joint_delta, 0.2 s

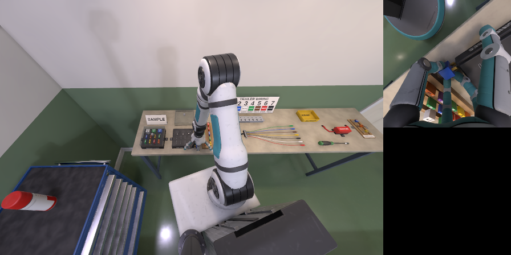R joints 4 36 133 -1 11 16, 416 -27 876, 0 0 -100, 94 -34 0, 28, tips 0 -21 147, 93 -30 143, 13 19 146, -13 18 147, -93 -30 143. Torso joints 787. Base. Camera 11 163 1723, 55 -19 -81, -33 -94 0

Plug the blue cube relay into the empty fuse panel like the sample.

R500492503500505500485t500509495i497501502m497494497r503492496l503501502
